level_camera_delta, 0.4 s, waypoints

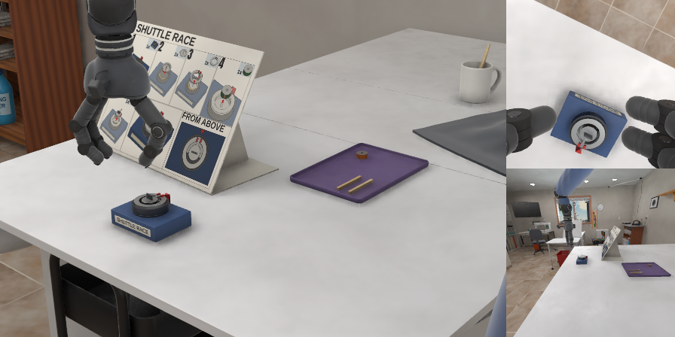R -224 517 1316, 0 100 0, -94 0 35, 60, tips 0 -42 168, 15 40 169, -15 40 169. Base. Camera 685, 0 38 93, 100 1 0

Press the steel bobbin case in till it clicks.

done
